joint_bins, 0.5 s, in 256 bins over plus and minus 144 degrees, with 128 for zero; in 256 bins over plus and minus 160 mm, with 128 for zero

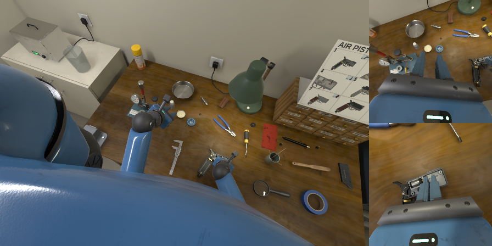R joints -36 -12 83 -31 -52 -116, 397 -96 29, 53 -11 -84, -22 -98 0, 7. L joints 9 -23 135 12 -69 143, 435 227 296, 69 -8 -72, -37 -89 -25, 29. Torso joints 816. Base. Head 22 63. Camera 89 23 962, 42 17 -89, 37 -93 0

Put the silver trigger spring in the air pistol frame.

129 129 128 130 127 125 0 128 128 128 128 128 128 77 128 128 128 128 128 128
